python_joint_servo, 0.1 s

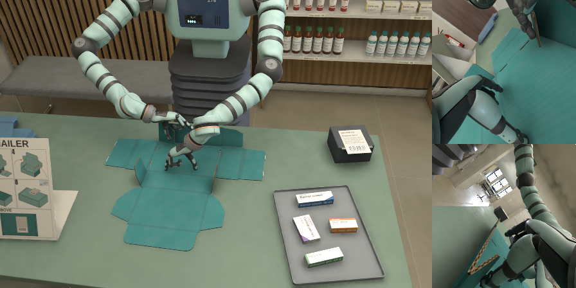R joints 56 48 -76 91 -44 36 71, 426 -30 60, 11 49 -87, -14 87 47, 57, tips 12 -8 103, 13 86 105, 6 37 62. L joints 63 19 -64 53 104 -54 -37, 550 -8 11, 9 0 -100, -17 99 -1, 60, tips 12 11 102, 13 -87 104, 5 -37 62. Torso joints 321. Base. Camera 1462 311 967, -73 -15 -67, -17 98 -4
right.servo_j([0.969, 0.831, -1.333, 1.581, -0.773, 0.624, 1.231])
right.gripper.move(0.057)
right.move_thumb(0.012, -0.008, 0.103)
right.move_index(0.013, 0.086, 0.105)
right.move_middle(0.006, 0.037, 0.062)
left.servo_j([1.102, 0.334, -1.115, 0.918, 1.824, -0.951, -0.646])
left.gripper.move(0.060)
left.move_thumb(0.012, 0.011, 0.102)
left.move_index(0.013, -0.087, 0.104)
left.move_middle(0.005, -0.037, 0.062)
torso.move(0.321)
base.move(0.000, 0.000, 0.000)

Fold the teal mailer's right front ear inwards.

right.servo_j([0.970, 0.828, -1.332, 1.574, -0.771, 0.628, 1.231])
right.gripper.move(0.055)
right.move_thumb(0.014, -0.005, 0.104)
right.move_index(0.013, 0.089, 0.103)
right.move_middle(0.006, 0.037, 0.063)
left.servo_j([1.092, 0.312, -1.116, 0.875, 1.823, -0.944, -0.675])
left.gripper.move(0.045)
left.move_thumb(0.017, 0.005, 0.103)
left.move_index(0.014, -0.073, 0.107)
left.move_middle(0.006, -0.037, 0.063)
